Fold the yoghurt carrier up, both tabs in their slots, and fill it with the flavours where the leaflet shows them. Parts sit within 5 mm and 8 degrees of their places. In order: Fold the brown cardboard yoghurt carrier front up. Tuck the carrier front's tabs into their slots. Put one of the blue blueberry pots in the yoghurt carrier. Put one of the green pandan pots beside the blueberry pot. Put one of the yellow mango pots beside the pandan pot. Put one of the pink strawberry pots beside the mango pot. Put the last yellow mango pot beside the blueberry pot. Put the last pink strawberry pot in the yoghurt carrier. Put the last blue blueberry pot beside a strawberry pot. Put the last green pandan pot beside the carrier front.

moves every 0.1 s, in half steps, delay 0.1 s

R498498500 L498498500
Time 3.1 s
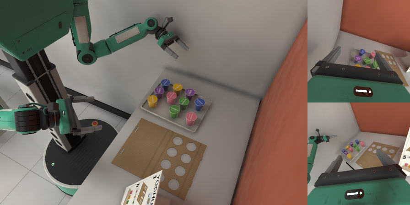C549 R450664379585534539534520408110e331687395 L538686489572537441445478419110e412689497

B500496500
B499485500
B498471500
B498458501
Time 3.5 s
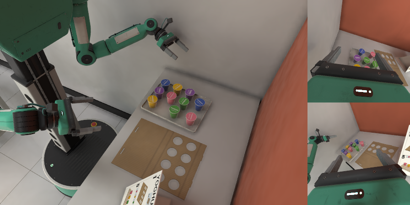C549 R449664377585535539534520408110e329688393 L537687487572537441445477420110e411689495

B497448501
B497441501
B497440500
B497442500
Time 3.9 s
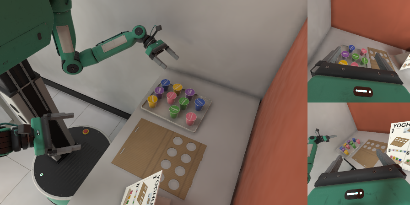C549 R436664360585534539534520408110e316687376 L523686470572537441445478419110e398689479

B497449501
B498459501
B499472500
B499487500
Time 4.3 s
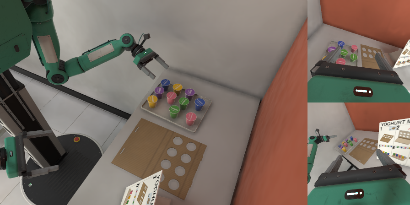C549 R422664342585534539534520408110e303688359 L510686453572537441445478419110e385689461

hold
hold
hold
hold
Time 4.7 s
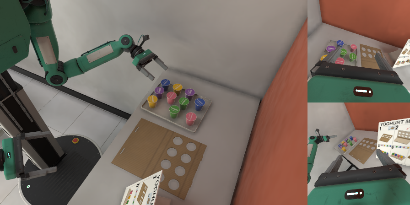C549 R421664341585535539534520408110e301688356 L509686452572537441445478419110e383689459

hold
hold
hold
hold
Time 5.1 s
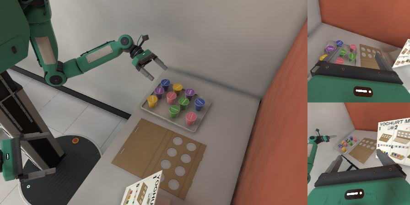C549 R421664340585534539534520408110e301688356 L508686451572537441445478419110e382689459

hold
L504498497502500498500
L513498492507500495500
L527500483514502489500
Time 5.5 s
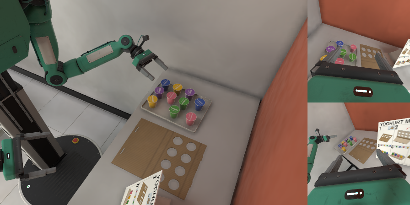C549 R421664340585534539534520408110e301688356 L509686451572536442445479419110e383689459

L540500476521502484500
L553500468527504481500
L564496460534504476500
L572490450543506468500
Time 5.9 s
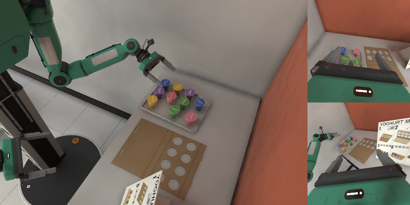C549 R421664340585534539534520408110e301688356 L519686445576537446442500419110e388689458

L581480441550508462500
L587470431559508457500
L590458423568510449500
L591442410577512441500
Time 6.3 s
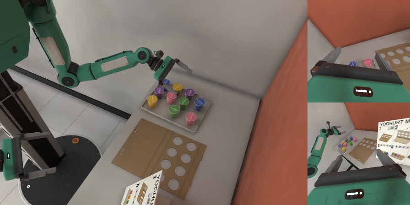C549 R421664340585534539534520408110e301688356 L535683434582535454443541429110e401689455

L588426401584512434500
L581406388590512427500
L571386373599512417500
L554370358605514408500
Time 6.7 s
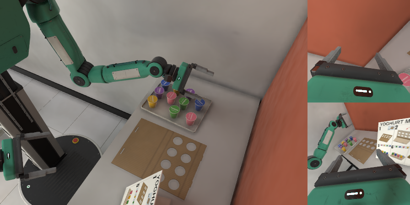C549 R421664340585534539534520408110e301687357 L557665409592515464479597486110e418685453

L531362344610512399500
L504362333612510390500
L477370319615512382500
L450390314617512371500
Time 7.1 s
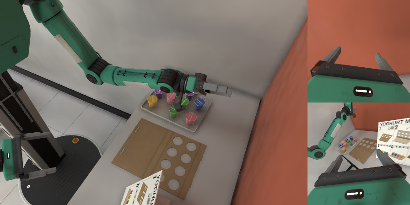C549 R421664340585534539534520408110e301687357 L563637375585478453549563560110e437677448

L426424318613512364500
L410464327610516358500
L403508345606522355500
L404546373599528354500
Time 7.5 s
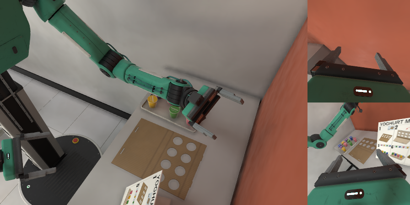C549 R421664340585534539534520408110e301687357 L550624341551463423564456563110e455664446

L412572406590536358500
L426586442583542363500
L447596477576550370500
L472598511572554381500
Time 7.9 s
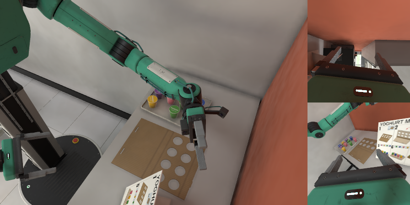C549 R421664340585534539534520408110e301687357 L532638319504498400485401501110e470648445

L491592538568558394500
L508578557564560407500
L519560572561562420500
L529542580557560433500
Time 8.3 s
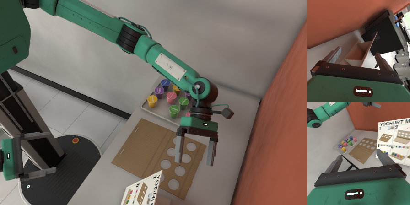C549 R421664340585534539534520408110e301687357 L531659327483558421411456487110e480631444

L536526589555556443500
L539510592551552454500
L541498592548546463500e510448478
L540488588544540472500e506456479
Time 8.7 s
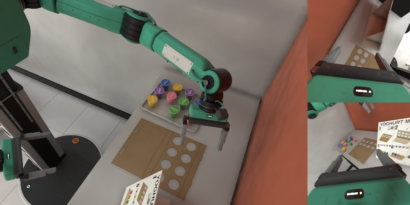C549 R421664340585534539534520408110e301687357 L539665347488589457402495517110e485616442

L537480581541534478500
L531476572536528483500
L525476559530522486500
L519480547523516490500
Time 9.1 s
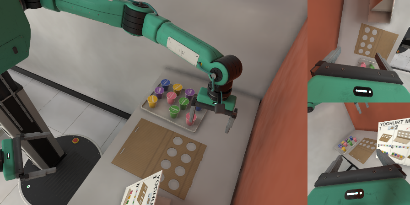C549 R421664340585534539534520408110e301688357 L548661363495599486408501540110e486607440

L512482534515510493500
L506488521510506498500
hold
L496496501
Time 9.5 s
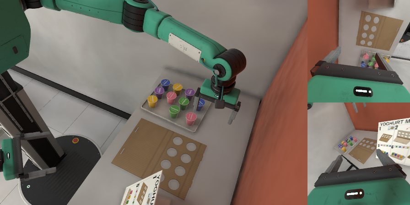C549 R421664340585534539534520408110e301688357 L551658370498600497411500546110e487603440

hold
hold
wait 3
L494496501
L492496501
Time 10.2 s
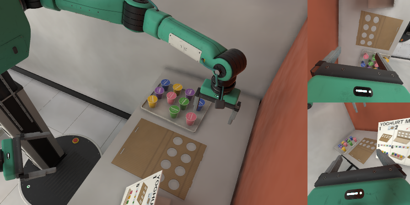C549 R421664340585534539534520408110e301688357 L551658370498600497411500546110e487603439

hold
hold
hold
R498498500
R503496504
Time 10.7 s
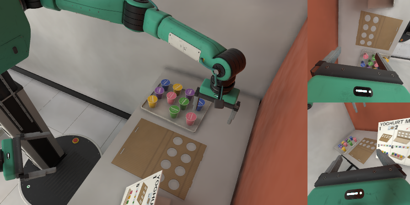C549 R421664340585534539534520408110e301688357 L550658370498600497411500546110e487603440

R510492508502498500500
R517486513506498497500e520502486
R526480518506498497500e525502481
R533476523508496497500e537504479
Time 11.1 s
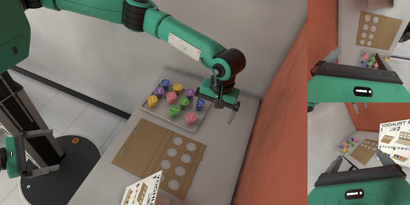C549 R423663342585533541535522409110e303688356 L550658370498600497411500546110e487603440

R538470530508494497500e544504476
R543466535509494496500e550502473
R548460540510494498500e557500469
R553456547510492498500e565500464
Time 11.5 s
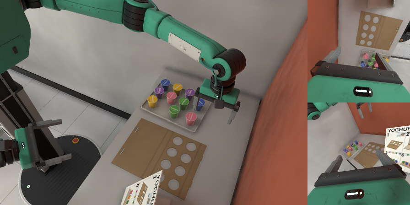C549 R433656349584528546539527412110e311689351 L550658370498600497411500546110e487603440

R555450555512490498500e572496460
R554448561512488498500e574492460
R553444568510488500500e580488457
R552444574508488501500e583482452
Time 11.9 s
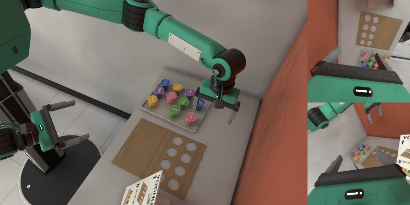C549 R444647359581524553545533417110e326688344 L550658370498600497411500546110e487603440

R549446581507486503500e587478452
R544448587507486503500e588470449
R539452591505486505500e588462449
R533456594501486506500e590454449
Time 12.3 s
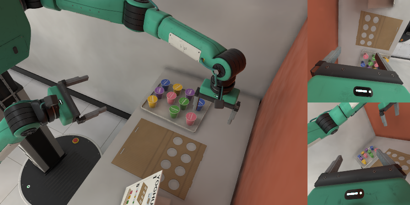C549 R457635379574522563553539424110e344683334 L550658370498600497411500546110e487603440

R527464595499486508500e590446449
R523472595498488511500e590440449
R519482592494490511500e588432449
R513494585492492510500e583426452
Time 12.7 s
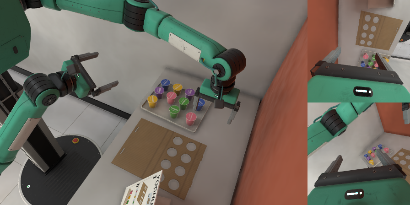C549 R463628399567528569557542429110e363672324 L550658370498600497411500546110e487603441

R510506579490494512500e581418453
R510516567488496512500e575412456
R510524557486498511500e572404459
R510534543484502511500e565402464
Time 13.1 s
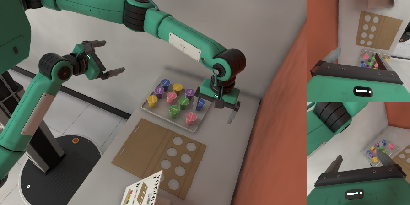C549 R467630416561539569556541428110e381656315 L550658370498600497411500546110e487603441

R511542528482504511500e559400467
R517546513481506509500e554394472
R520546498481508508500e546394475
R523546484479512508500e541394480
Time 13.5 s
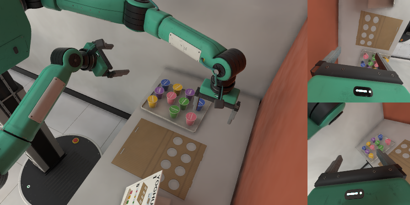C549 R470640421560552561550534421110e393635309 L550658370498600497411500546110e487603441

R525546469481514506500e534398486
R529542458480514504500e528398489
R531536446482516501500e520402488
R534528439482516501500e517406495
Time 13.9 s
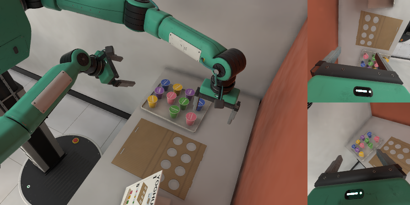C549 R477649414564562546541524412110e401613306 L550658370498600497411500546110e487603441

R535522433484516499500e514410499
R532514431486516499500e508418499
R532508427485516497500e506424501
R530502430487516496500e502430502
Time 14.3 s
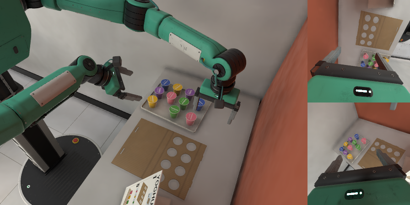C549 R484654402568565533531514406110e403595304 L550658370498600497411500546110e487603441

R526498432489514496500e501438504
R525494437489512496500e499442504
R520492443491512497500e499452506
R518488452493510497500e499460506
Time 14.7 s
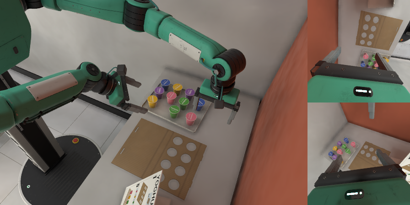C549 R492654385573565518520504402110e404581305 L550658370498600497411499546110e487603441

R513490461493508497500e499468506
R507492470495506497500e499478504
R502494479e501486506
R500496488498502498500e500494502
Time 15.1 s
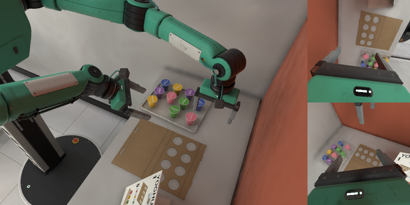C549 R495653378576564512515501401110e403574306 L550658370498600497411500546110e487603441

hold
hold
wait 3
R494496499
hold
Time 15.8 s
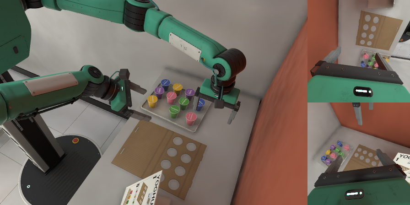C549 R495653377576564511515500401110e403572306 L550658370498600497411500546110e487603441

R494496499
hold
hold
hold
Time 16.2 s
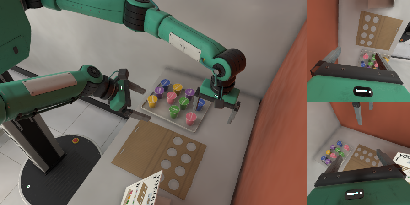C549 R495652377576564511515500401110e403572306 L550658370498600497411500546110e487603441

R496502501 L496500501
R496508501e500512502 L496506501e495512485
R496516499e500520502 L496516501e496522487
R498524498e500528500 L496524499e496530487
R498532498e500536500 L496530499e496534487
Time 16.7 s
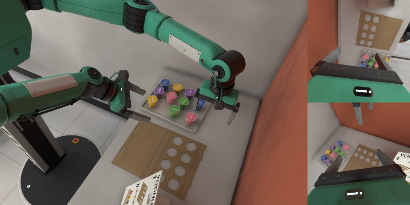C549 R495654377576564511515500401110e403574306 L550660370498600497411499546110e487606441

R496540501e502544500 L494538501e496542487
R496546501e502552500 L494546501e496544487
R498550500e502556500 L496550501e495546485
R498548498e502552500 L496548501e495546485
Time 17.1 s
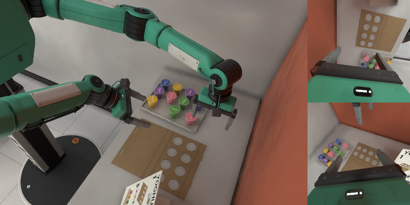C549 R495663377576564511515500401110e403583306 L550669370498600497411500546110e487614441

R496538499e500542500 L496538499e496540487
R496538499e500544500 L494538499e498540486
R496540499e500546500 L494540501e498544488
R498542498e500546502 L496542501e498546488
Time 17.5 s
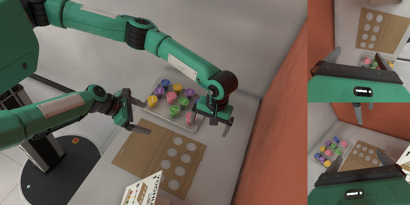C549 R495673377576564511515500401110e403593306 L550679370498600497411500546110e487623440

R498542500e500544502 L496540501e496544487
R496542501e502548502 L496542501e496544487
R496540501e500544500 L496540501e496542487
R496542499e500546500 L496540501e497542486
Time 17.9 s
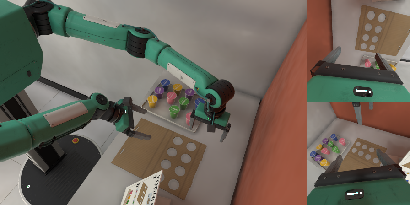C549 R495683377576564511515500401110e403603306 L550688370498600497411500546110e487633440

R498542498e500548500 L496540499e498544486
R498544498e500548500 L496544501e496546489
R498544500e502548502 L496544501e496546489
R496540501e500544502 L496538501e498544488
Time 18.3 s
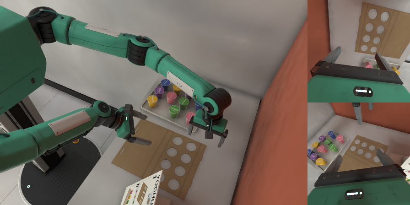C549 R495693377576564511515500401110e403612306 L550698370498600497411500546110e487643440

R496542501e500548500 L494542499e496546487
R496540499e500546500 L494540499e498544488
R498542498e500546500 L496542501e498544488
R498544500e500548500 L498542500e498544488
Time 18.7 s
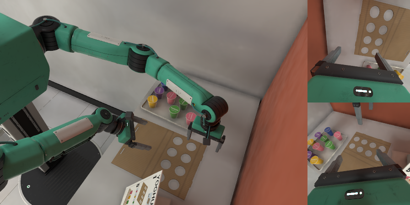C549 R495702377576564511515500401110e403622306 L550708370498600497411500546110e487652440

R496544501e502548500 L496542501e496546487
R496536501e500540500 L496534501e496538489
R496536499e500540500 L496536501e498538488
R498540500e500546500 L496540501e498542488
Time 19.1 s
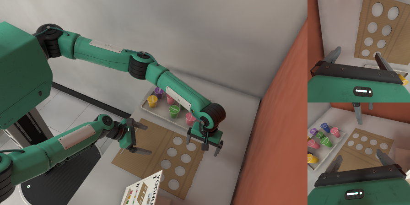C549 R495711377576564511515500401110e403631306 L550717370498600497411499546110e487662440

R498544498e500548500 L496544499e496546489
R498538498e500542500 L496538499e498544488
R498532500e500536502 L496530501e498542490
R496522501e500528502 L496520501e498532490
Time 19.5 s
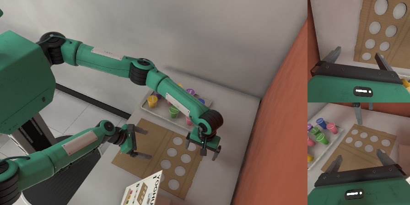C549 R495720377576564511515500401110e403640306 L550726370498600497411499546110e487671440

R496514501 L496512501e498516488
L496504501e496508489
hold
hold
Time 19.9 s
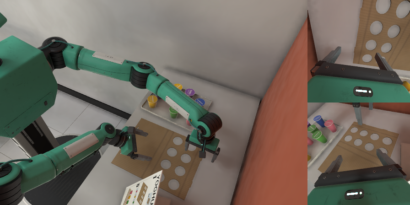C549 R495724377576564511515500401110e403644306 L550729370498600497411500546110e487675441

hold
R502510498500500500488 L494508499502500498492
R505520495500500500460 L491520497502500498467
R513534492500500500460 L487536496
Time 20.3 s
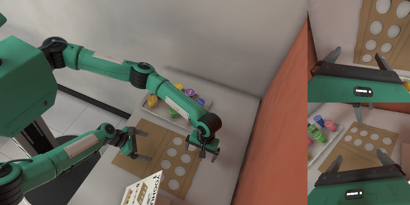C549 R495724377576564511515500401109e403645306 L550730370498600497411500546110e487676441

R520546488502500500460e512540508 L483546495500500500475
R522554488502500500460 L483550497
R520552488500500500461 L487544498
R517550491 L491534497
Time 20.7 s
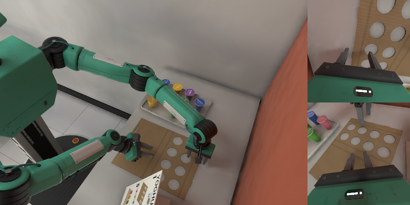C549 R499734375576564511515500401019e405652307 L548740369499600497411500546062e486680441

R511540494 L493522497
R506528497e505528507 L496514499
R500518498e505516505 L496506501
R498512498 L496506501
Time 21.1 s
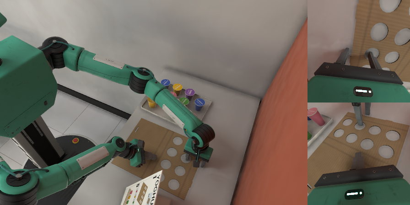C549 R502743373575565511515500401000e406660308 L547745369499600497411500546062e486683440

R497514496
hold
hold
L496506501500498500469
